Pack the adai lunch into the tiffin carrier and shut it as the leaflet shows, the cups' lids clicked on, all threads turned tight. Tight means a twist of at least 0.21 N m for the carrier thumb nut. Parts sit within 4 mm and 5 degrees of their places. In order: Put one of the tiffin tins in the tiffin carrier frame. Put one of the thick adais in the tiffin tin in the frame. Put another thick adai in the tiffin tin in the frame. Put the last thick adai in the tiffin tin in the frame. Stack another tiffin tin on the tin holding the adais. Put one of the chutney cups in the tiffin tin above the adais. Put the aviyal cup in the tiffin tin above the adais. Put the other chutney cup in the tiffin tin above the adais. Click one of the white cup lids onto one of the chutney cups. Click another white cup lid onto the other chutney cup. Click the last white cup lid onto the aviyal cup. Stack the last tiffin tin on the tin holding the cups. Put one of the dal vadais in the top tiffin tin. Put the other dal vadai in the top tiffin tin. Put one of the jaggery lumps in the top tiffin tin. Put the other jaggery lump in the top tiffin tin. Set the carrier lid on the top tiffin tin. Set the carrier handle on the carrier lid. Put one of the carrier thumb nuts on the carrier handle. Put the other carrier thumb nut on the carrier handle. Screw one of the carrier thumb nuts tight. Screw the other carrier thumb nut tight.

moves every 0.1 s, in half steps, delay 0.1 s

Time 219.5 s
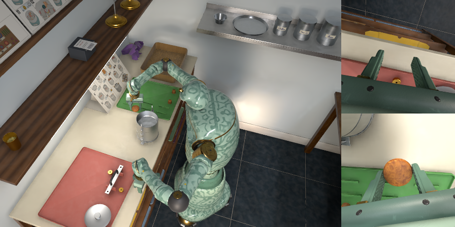C549 R453865581500600500400500501052e504808632 L475865435500600500471500404054e520792382

hold
hold
hold
R501460498500510500500
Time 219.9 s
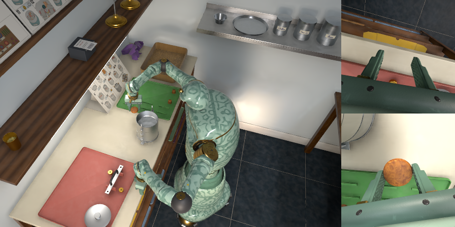C549 R452866579500600500400500499052e502808631 L476865434500600500473500404054e522792381

R504422495500518500500
R509402479500524500500
R514404457500526500500
R521422434501526498500
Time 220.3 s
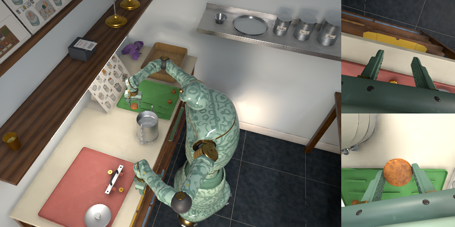C549 R453853577500600500401500510052e502801631 L476865434500600500473500404054e522792381

R529444415501526498500
R536468400500528500500
R538484394500526500500
R542498395498516499500
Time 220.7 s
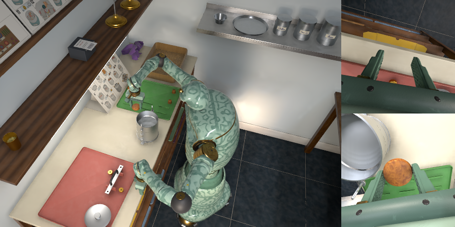C549 R458840560499600500405499530052e495791622 L476865434500600500473500404054e522792381

R547506402498506499500
R554516418
R554522441
R535516470
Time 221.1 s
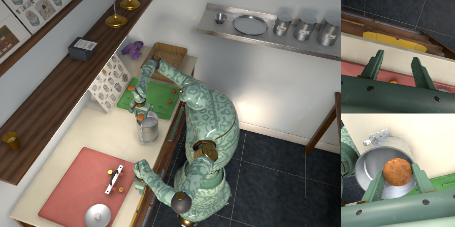C549 R469842538500600501407499537052e486786607 L476865433500600500473500404054e522792381

hold
hold
R500498500
hold
